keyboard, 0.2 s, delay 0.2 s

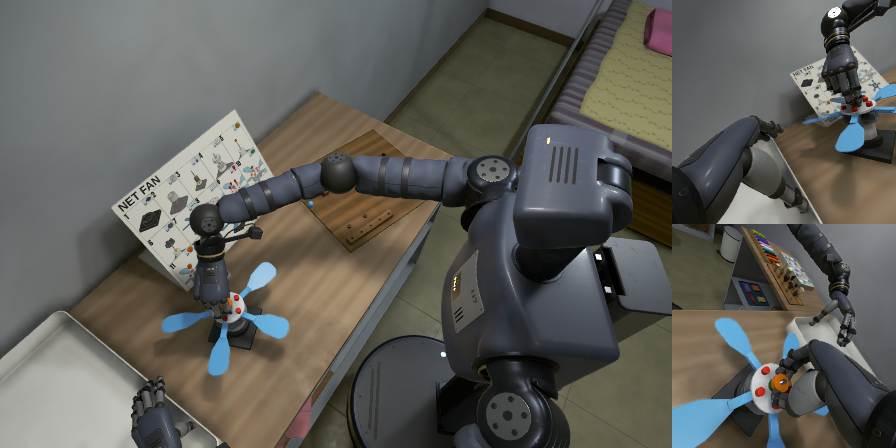R -220 936 410, 0 100 0, 7 0 -100, 21, tips 15 29 124, 24 65 125, 6 64 125, -10 40 63, -21 40 57. L -293 937 182, -10 82 56, 60 50 -62, 96, tips 15 12 123, 21 -106 124, 4 -106 125, -12 -107 122, -28 -104 102. Base. Camera 1088, 4 82 57, 100 -5 0

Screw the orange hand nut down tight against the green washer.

R> f2 e18 x16 thumb 1 4 -2 index -1 -1 -1 middle 0 -2 -1 ring 0 0 -1 little -1 0 -1
